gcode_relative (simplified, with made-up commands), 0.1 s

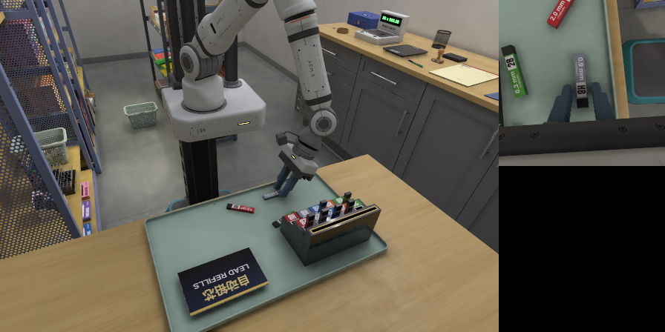R 503 103 884, 2 -45 -89, -100 -4 0, 26. Base. Camera 1066 -228 1460, -73 30 -61, 36 93 2

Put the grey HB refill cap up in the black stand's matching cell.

G91 G1 X0.3 Y-0.6 Z-0.9 A0.0 B0.0 C0.0 S12.1
